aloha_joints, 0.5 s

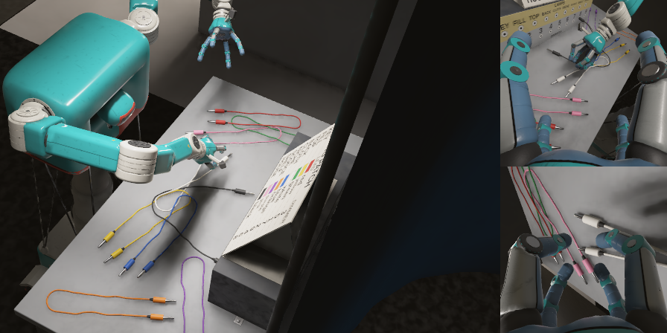R joints 101 22 -107 100 54 -15 -82, 396 133 87, 13 70 -70, -80 -35 -49, 40, tips 0 -27 123, 27 0 123, 0 27 123, -27 0 123. L joints 80 136 -92 133 -4 50 -118, 291 350 298, 42 -82 -39, -23 -51 83, 126, tips 0 73 123, 73 0 123, 0 -73 123, -73 0 123. Torso joints 465. Base. Camera 889 -1085 1513, -19 64 -74, 90 42 13
[1.392, 2.377, -1.610, 2.318, -0.062, 0.871, -2.068, 1.00, 0.000, 0.073, 0.123, 0.073, 0.000, 0.123, 0.000, -0.073, 0.123, -0.073, 0.000, 0.123, 1.761, 0.379, -1.863, 1.746, 0.935, -0.263, -1.434, 0.32, 0.000, -0.027, 0.123, 0.027, 0.000, 0.123, 0.000, 0.027, 0.123, -0.027, 0.000, 0.123, 0.465, 0.000, 0.000, 0.000]

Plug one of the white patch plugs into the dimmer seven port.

[1.392, 2.377, -1.613, 2.314, -0.061, 0.873, -2.072, 1.00, 0.000, 0.073, 0.123, 0.073, 0.000, 0.123, 0.000, -0.073, 0.123, -0.073, 0.000, 0.123, 1.761, 0.287, -1.887, 1.634, 0.965, -0.229, -1.438, 0.32, 0.000, -0.026, 0.123, 0.027, 0.000, 0.123, 0.000, 0.027, 0.123, -0.026, 0.000, 0.123, 0.465, 0.000, 0.000, 0.000]
